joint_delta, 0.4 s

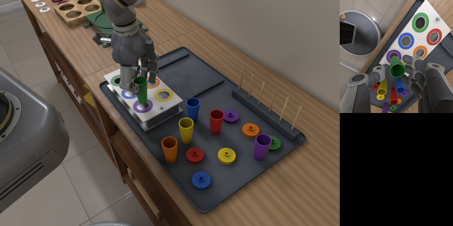R joints 10 36 24 131 -58 19 37, 461 86 158, 8 3 -100, 94 32 8, 37, tips 0 -29 175, 30 24 177, 0 31 178, -30 24 177. Torso joints 936. Camera 50 -412 690, 50 47 -73, 63 -77 -6

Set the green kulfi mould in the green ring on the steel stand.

R388533518417528557544485t500506498i500500500m500490498r500500500
